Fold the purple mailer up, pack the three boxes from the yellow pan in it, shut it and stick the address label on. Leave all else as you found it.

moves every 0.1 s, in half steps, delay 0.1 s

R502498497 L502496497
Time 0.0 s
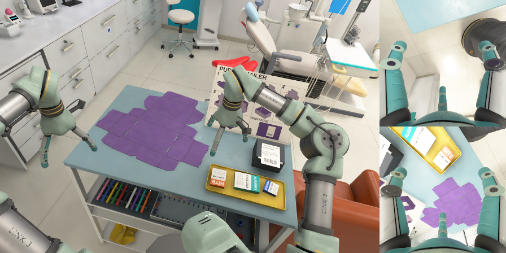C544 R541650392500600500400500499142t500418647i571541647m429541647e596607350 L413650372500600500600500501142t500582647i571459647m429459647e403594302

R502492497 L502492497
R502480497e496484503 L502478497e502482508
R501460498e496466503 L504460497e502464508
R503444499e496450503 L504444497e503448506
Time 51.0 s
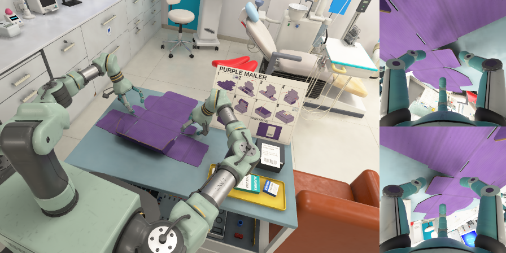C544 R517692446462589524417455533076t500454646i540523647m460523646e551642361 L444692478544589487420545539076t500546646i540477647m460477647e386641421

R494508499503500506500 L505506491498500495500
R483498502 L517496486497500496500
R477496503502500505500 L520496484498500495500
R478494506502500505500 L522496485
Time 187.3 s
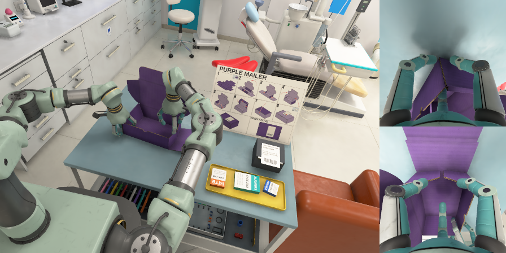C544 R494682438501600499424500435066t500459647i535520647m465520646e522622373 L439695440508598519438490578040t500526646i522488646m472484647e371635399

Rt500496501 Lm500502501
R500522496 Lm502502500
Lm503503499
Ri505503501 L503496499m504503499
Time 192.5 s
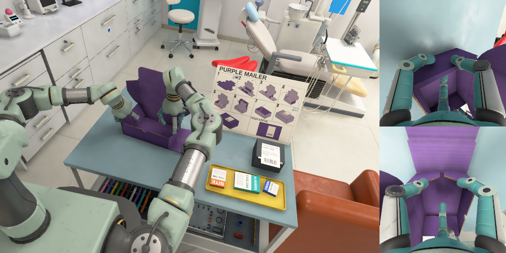C544 R495682438501600498425499434066t500459646i536520647m465520646e522622373 L444688455517587547490454588038t500527646i523487646m476488646e370632399

R498516495 L513504526508496493500m501499500
R498510495t500497501 L515506534510492490500m501499500
R498506495 L519508540511490488500
R498502495502500501500i504508502 L518510538511488488500
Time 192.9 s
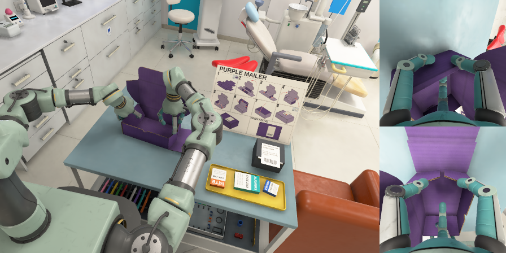C544 R495681438500600498425499434067t500458647i535521647m465520646e522622373 L447689461520583552484451585038t500527646i523487646m476486647e372635400

R498500495 L515512531512492491500
L510512519511494492500
Rt500501500 L507514508512498495500
Ri502502500 L503512502509498496500
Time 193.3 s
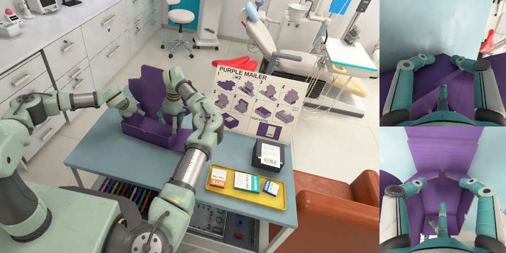C544 R495681438501600499425500434070t500456647i537525648m465520646e523622373 L449692466522578558477446581039t500527646i524487646m476486647e374640400

Rt500502500
R498504495t500503500i501500499 Lm501500500
hold
Ri500498499 Lm502500500
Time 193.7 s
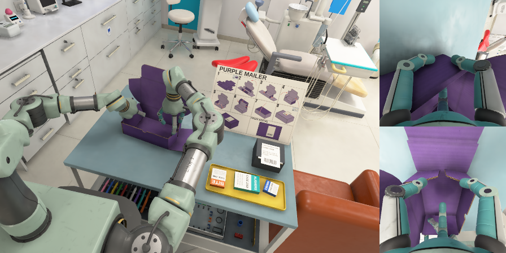C544 R495681438501600499425500434070t500457647i538525647m465520646e523622373 L450693467522577560476444580039t500528646i524487646m476487647e374641400

Rt500503499 Lt500499500
Ri499497500
Ri498497500 Li500499500
Ri498496500
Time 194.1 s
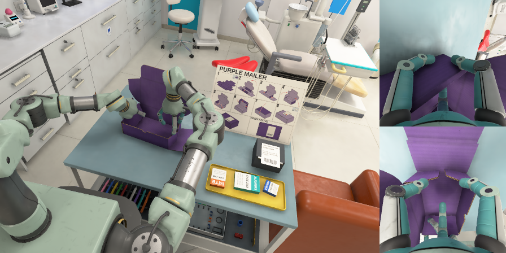C544 R495681437500600499425500434068t500459646i537523647m465520646e523622373 L450693467522577560476444580038t500528647i524487646m477487647e374641400

Lt500498500
Ri498497500 Lm501499500
Ri498497500
R500502496499500502500 L499500497t500494500i496502500m501500500
L499502497503502499500
R500504496496500503500 L501504498504502500500t500494500i496502500
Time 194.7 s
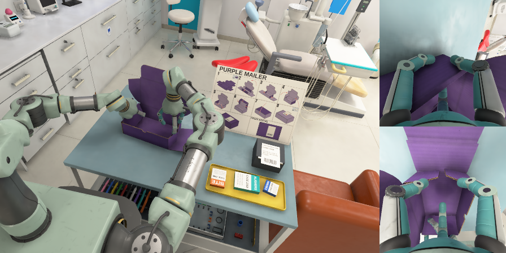C544 R495681437500600499425500434065t500460646i536520647m465520646e523622373 L449693467522577560476444579035t500524647i522488647m477487647e373641399

R499504497i499499500 Lt500498499i499500500
R499506497496500503500t500500501 L500502500503502502500t500490496i489506495m513507495
Ri499500500 L500504500504502505500t500480490i477513487m524514487
L498504499t500473485i469517479m531518479
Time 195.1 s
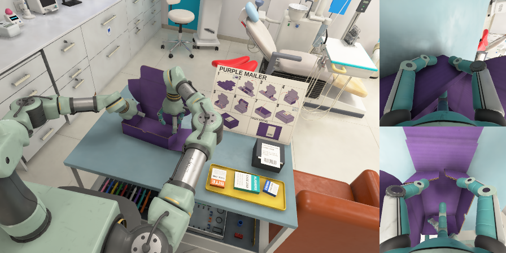C544 R495681438499600498425498434064t500462646i535519647m465520646e522622373 L449694467522575562478442578016t500517645i513494643m486492643e373642399

R500504496497500501500t500497501i499501500 L501500498504500505500t500480488i477512484m523513484
L502498497504500505500t500482490i482507488m522513485
Rt500496501i500501500 L499498497504500505500
Rt500496501i501501500 L499498497504500505500
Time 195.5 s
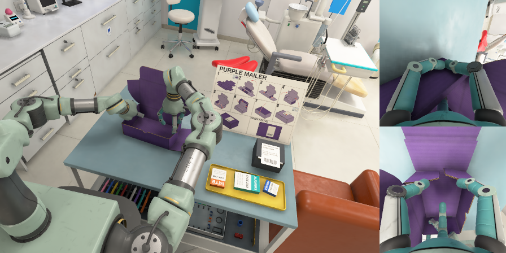C544 R494681438500600497425498434064t500461646i534520647m465520646e522622373 L449694467520574564479439577005t500511643i506500639m488492642e374642399

Rt500496501 L498500499503500506500
Rt500495501
L498500499
hold
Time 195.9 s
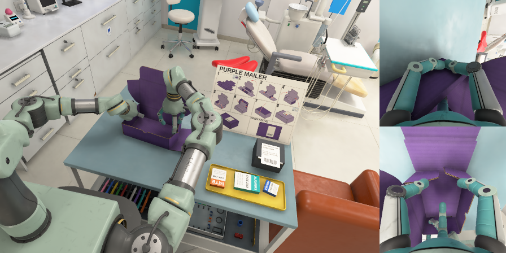C544 R495681437500600497424498434065t500460647i535520647m465520646e522622373 L449694467518574565481438576005t500511643i506500639m488492642e374641400

R499506497t500495501
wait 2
Rt500495501
R502506497499496502500
R503506495499490502500t500494500
R503506495499488502500
R503506495500490500500t500494501
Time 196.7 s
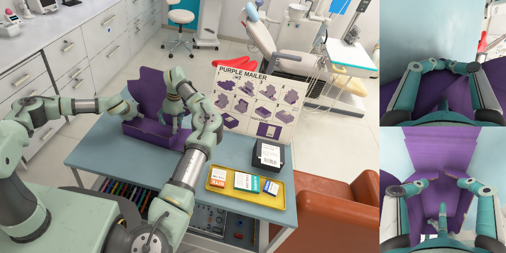C544 R495681437500600497427498431066t500459646i535521647m465520646e523622373 L449694467518574565481438576005t500511643i506500639m488492642e374641400

R502504497503494499500
hold
R502506497503498499500t500497501i501499500
Rt500499500
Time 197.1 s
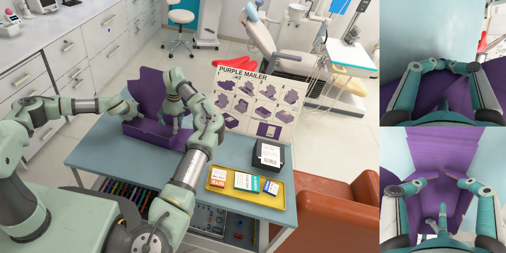C544 R495681437501600499429500429068t500456647i535521646m465520646e524622373 L449694467518574565481438576005t500511643i506500639m488492642e374641400

R501506498502500501500
Rt500501500
Ri502498501
Rt500502500
hold
Rt500502500
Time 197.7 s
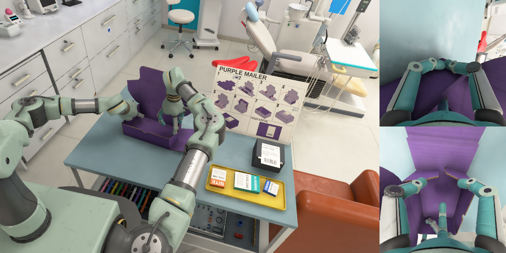C544 R495681437500600499429500430068t500456647i535521646m465520646e524622373 L449694467518574565481438576005t500511643i506500639m488492642e374641400

Rt500503500 L497500498503500502500t500487493i488504493m518511489
L496502495507500499500t500490495i491502496m515509492
R502504497499500502500t500503500i502497501 L496506491513498498500t500492496i493500497m512508494
L496508491514498496500t500493496i495499498m511507495
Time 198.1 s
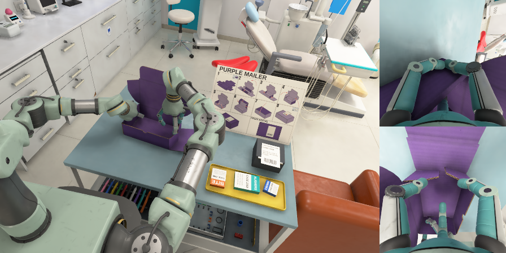C544 R495681437500600499429500430067t500458647i535521646m465520646e524622373 L449694467519572567480436574005t500511644i506500640m487493643e373642399

L498510492514498496500t500494496i496498498m510506495
Ri501498501 L498514492511500497500t500494497i497498499m509505496e492510498
L498518492509500496500t500495497i498497499m508504496e500500500
Rt500502499 L498520495509502496500i498496500m508503497e503484502
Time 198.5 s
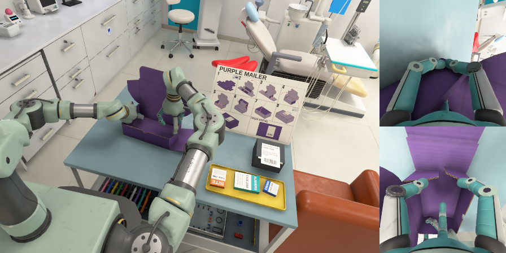C544 R495681437500600499429499430066t500459647i535520647m465520646e524622373 L449694466519566572478431569007t500513644i507501640m487494643e372642399

L498524495509502496500t500494497m507503497e508472502
Ri502499501 L497526494511504497500t500494497e508468502
Ri502500501 L497530494511504497500i498496500e512478502
hold
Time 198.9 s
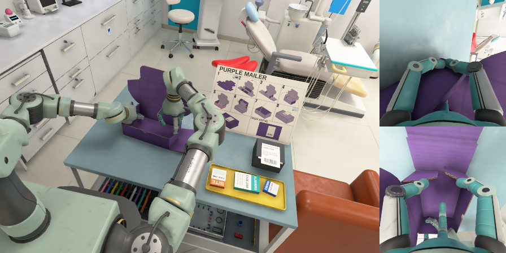C544 R495681437500600499429499430064t500460646i535519647m465520646e524622373 L449695466520564574477430567008t500513644i507501640m487493643e375633400

Rt500500501
Ri503501500
Rt500499500
Rt500498500i503502500
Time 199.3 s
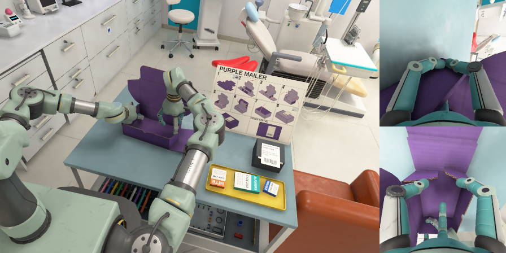C544 R495681437500600499429499430064t500461646i535519647m465520646e524622373 L449695466520565573477430568008t500514644i507501640m487493643e375631400

hold
Rt500498501
Rt500498501
Rt500497501
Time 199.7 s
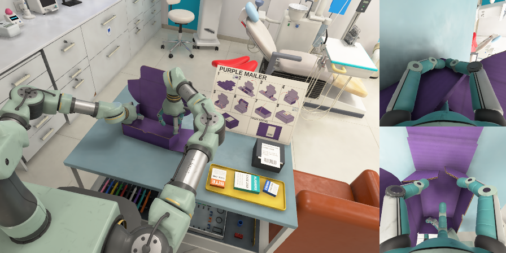C544 R495681437500600499429500430065t500460646i536520647m465520646e524622373 L449695466520565573477430568008t500514644i507501640m487493643e375631400

Ri502502500
Ri501502500
Rt500497501 L496532495
L496534495
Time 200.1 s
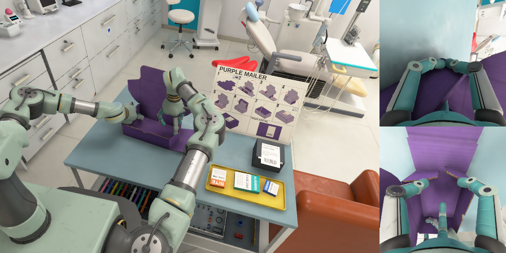C544 R495681437500600499429500430066t500460646i537520646m465520646e524622373 L449695466520565573477430568008t500514644i507501640m487493643e375631400

Rt500496501i500502501 L496538495e497532501
L496540495e496530500
L496544495t500494497i499496501m506503497e496532500
hold
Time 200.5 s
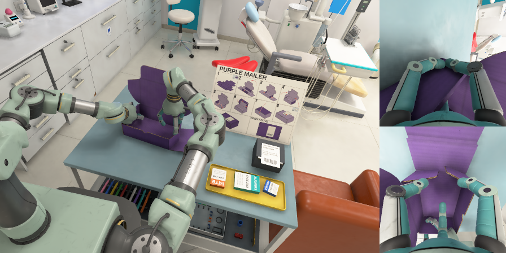C544 R495681436500600500429500430067t500459647i536520647m465520646e524622373 L449695466520565573478430568008t500514644i507501640m487493643e376630400

Ri500502500
Rt500498500 L496546495
hold
hold
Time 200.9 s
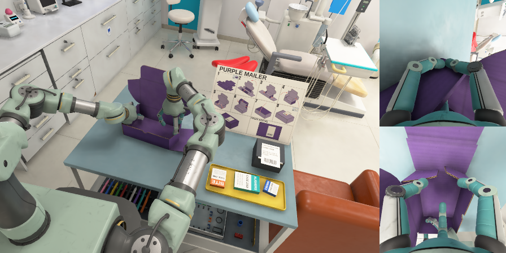C544 R495681436500600499429500430067t500459647i536521647m465520646e523622373 L449695466520565574479429568008t500514644i508500640m487493643e377629400

R502488501t500493500i505505500m495503500
R504468500t500492500i506505500
R510456499499506502500i505503500
R517458494497516505500t500500499i501499500 L493546496
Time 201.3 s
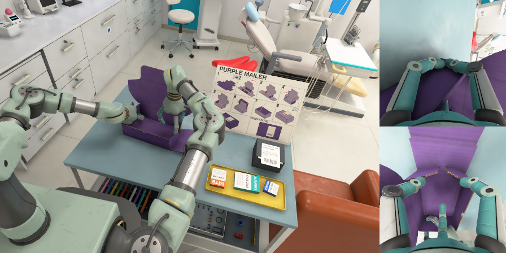C544 R496677436500600499428499430079t500451647i541525647m460523646e523619372 L449695466520565574479429568008t500514644i508500640m487493643e377629400

R525470491498528508500t500502500
R534480489498536512500
R536486488498542512500
R536486488498544512500t500501500
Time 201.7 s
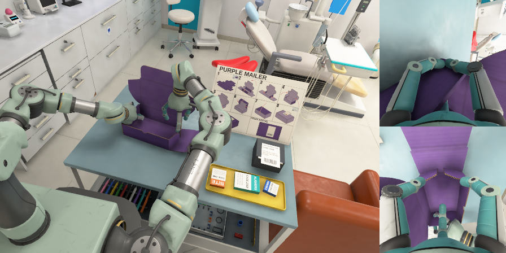C544 R501672434493600499416493446077t500453647i540523647m460523646e529618369 L449695466521565574479429568008t500514644i508500640m487493643e376629400

R535486487496544511500
R535486487496542511500
R536488488496542511500
R536486488498542512500
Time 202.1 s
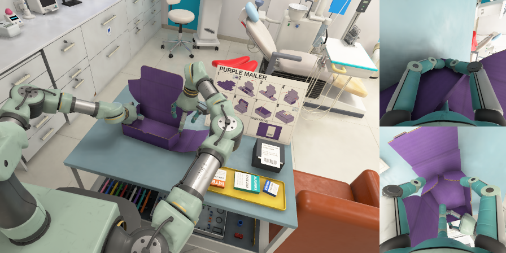C544 R508670432485599500405486471077t500454646i540523647m460523646e536619366 L449695466521565573479430568008t500514644i508500640m487493643e376629400

R535486487498544512500
R535486487498544512500
R535486487498544512500
R535486487498542512500
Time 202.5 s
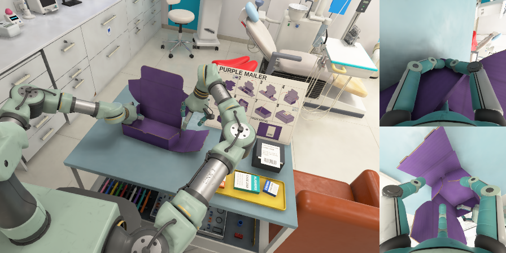C544 R514667430478597503402478499077t500454646i540523647m460523646e544620360 L449695466521565573479429568008t500514644i508500640m487493643e376629400

R535486487498542512500
R535488487497542514500
R540500486497538517500
R546518482500532521500
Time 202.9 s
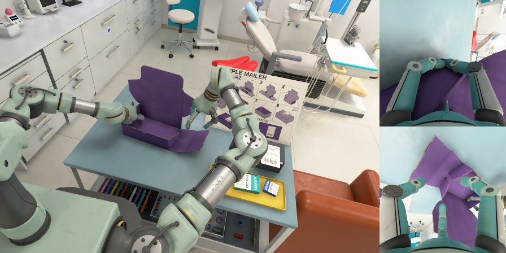C544 R521665427471595509408470524077t500454646i540523647m460523646e551623355 L449695466521565573479429568008t500514644i508500640m487493643e376629400

R552548481506518526500
R552572481508508530500
R536582488509502528500
R515574494508500523500
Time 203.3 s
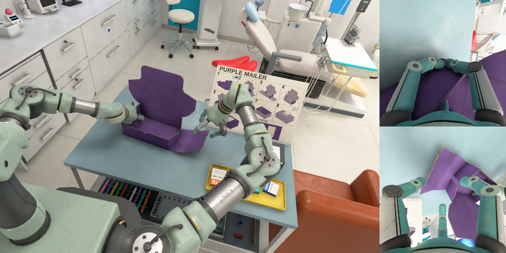C544 R529676424456588515417453530077t500454646i540523647m460523646e560634346 L449695466521565574479429568008t500514644i508500640m487493643e376629400

R494562503506500517500
R480552507504500514500
R468536512503500511500
R457522515504500509500
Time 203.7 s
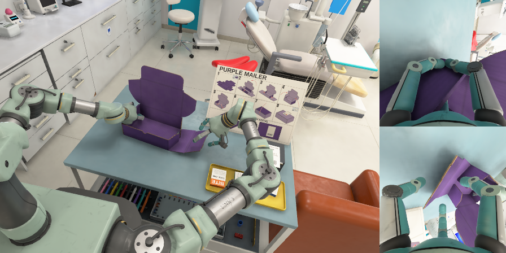C544 R527686425447583518422444529077t500454646i540523647m460523646e561643344 L449695466521565573479429568008t500514644i508500640m487493643e376629400

R454506518
R454496518
R457482515
R460474514
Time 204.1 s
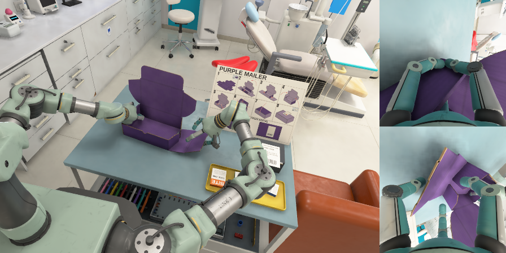C544 R519686428445582519423442528077t500454646i540523647m460523646e559644347 L449695466521565573479429568008t500514644i508500640m487493643e376629400

R462472515
R461474517
R460472514
R460466514
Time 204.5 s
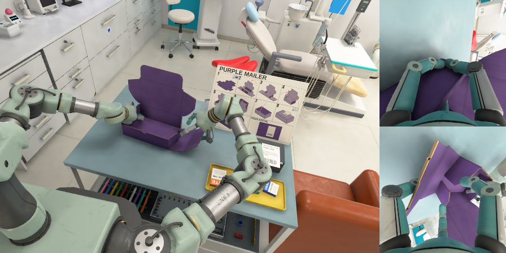C544 R512681430446582519423442528078t500452647i540523647m460523646e556642350 L449695466521565573480429568008t500514644i508500640m487493643e376630400

R463460514
R460460514501500503500t500504500
R457462515502500505500t500507500
R455464516502500508500t500509500
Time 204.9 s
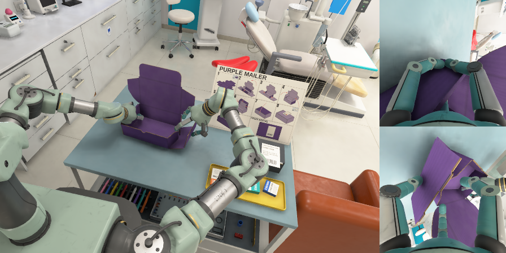C544 R507675432445581520424442528081t500448647i540523647m460523646e554639353 L449695467522564573480430568008t500513644i507499640m487493643e375630400

R452468517503498511500t500510500
R449474517503498511500t500511500
R448482519503500511500t500509499
R448488519504500509500
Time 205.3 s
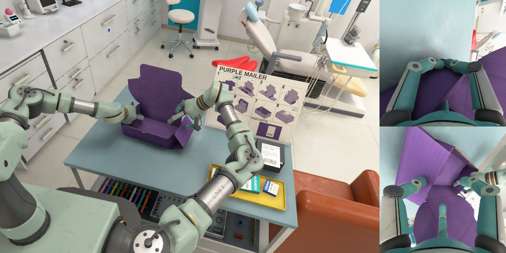C544 R498669435441578521427437527075t500457647i540523647m460523646e550638357 L449695466522565573480430568008t500513644i508499640m487493643e376630400

R448492519502500508500
R448498519503500506500t500499500
R450502520502500505500t500495501
R456504517
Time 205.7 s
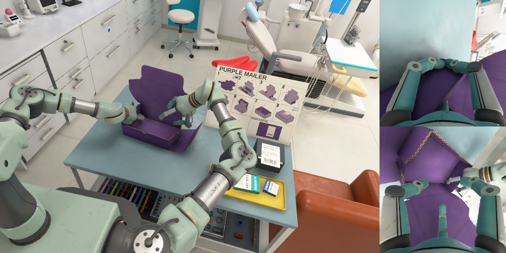C544 R489669438437575522430434525074t500458646i540523647m460523646e546640360 L449695466521565573480429568008t500513644i508500640m487493643e376629400

R474502510t500496500
R495500502
R527498492
R554496482497500496500
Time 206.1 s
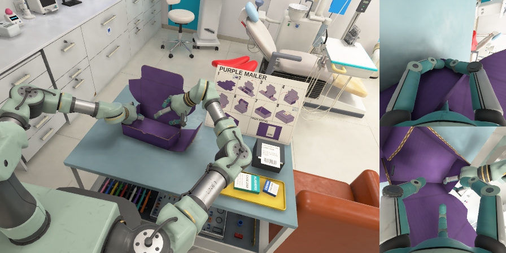C544 R487669439437574522430433525077t500454646i540523647m460523646e545640361 L449695466521565573480429568008t500513644i508499640m487493643e376629400

R571502475498500492500
R572506474497500489500
R568500476494500485500
R560480479492500482500
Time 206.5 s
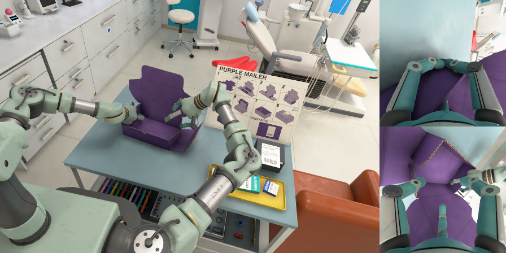C544 R500670434441578521426438527077t500454646i540523647m460523646e551638356 L449695466521565573480429568008t500513644i508500640m487493643e376629400

R539446487491500475500
R516426495489500471500
R500438500492500477500
hold
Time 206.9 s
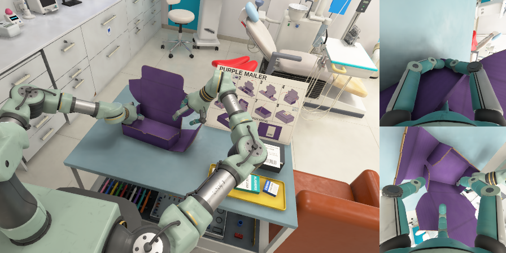C544 R506659433454587516418451530077t500454646i540523647m460523646e549625357 L449695466521565573480429568008t500513644i508500640m487493643e376629400

R497494501
hold
hold
hold
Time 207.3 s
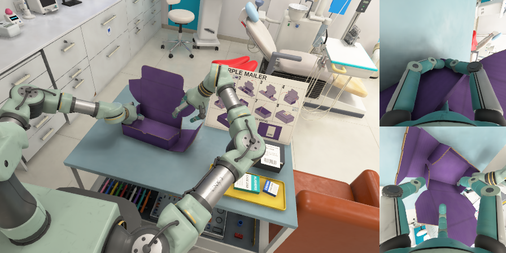C544 R506658432455588516417452530077t500454646i540523647m460523646e549624357 L449695466521565573480429568008t500513644i508500640m487493643e376629400

hold
R498502503
R496504507
hold
hold
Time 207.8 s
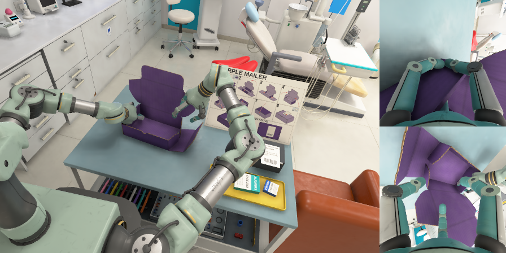C544 R505659433455588516417452530077t500454646i540523647m460523646e548625358 L449695466521565573480429568008t500513644i508500640m487493643e376629400

hold
R517508473514496496500
R537516445529492493500 Lt500488494i490502495m515508492
R554522425540490490500 Lt500480488i481507486m524514483
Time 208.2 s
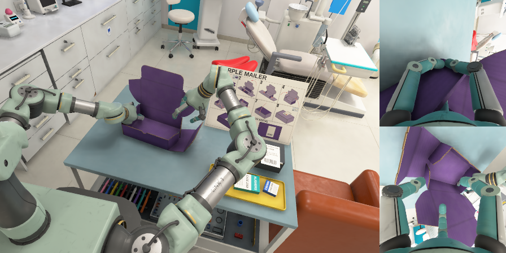C544 R508660429457588522416452525077t500454646i540523647m460523646e555627352 L449695466521565573480430568007t500513644i507500640m487493643e376629400

R556522421543490489500 Lt500479487i480507485m526514481
R553522422541490488500 Lt500478487i479508485m527515481
R552524424541490488500 Li480507485
R549524424541490488500
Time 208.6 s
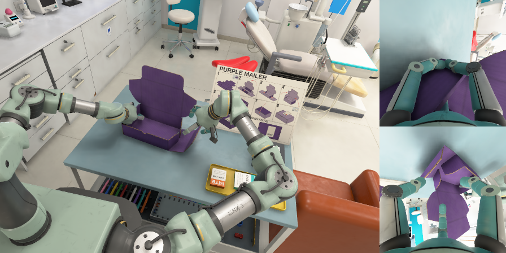C544 R519664415461582542411454507077t500454646i540523647m460523646e570635330 L449695466521565573479429568005t500511644i506501640m488493643e376630400

R551528425540490490500
R547546437534492496500
R538568452527496501500
R526588473518500505500
